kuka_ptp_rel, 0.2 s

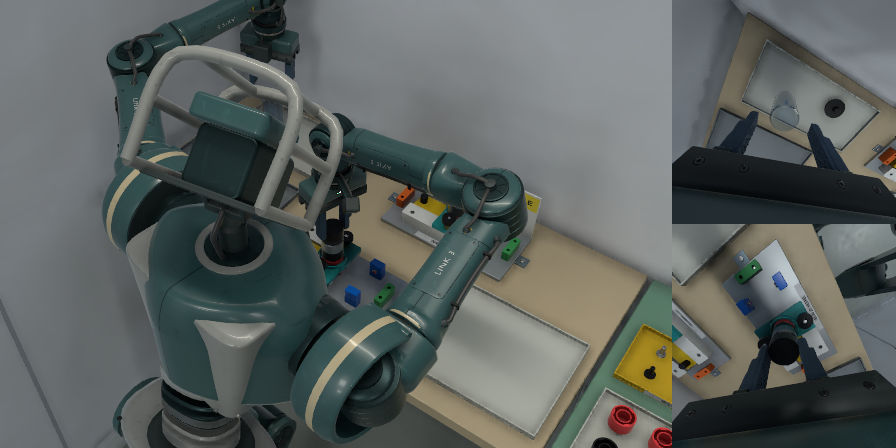R joints 106 -4 -96 97 -75 81 19, 320 110 128, 0 0 -100, -98 18 0, 38. L joints 101 63 -95 70 -88 97 -148, 504 482 153, 0 2 -100, 43 -90 -2, 70. Torso joints 369. Base. Camera -390 -606 1192, 49 49 -72, 71 -70 1

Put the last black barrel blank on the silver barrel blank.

R: PTP_REL {A1 -0.28, A2 -0.07, A3 -0.31, A4 0.07, A5 -0.32, A6 -0.30, A7 0.10}
R: GRIP(28.5)
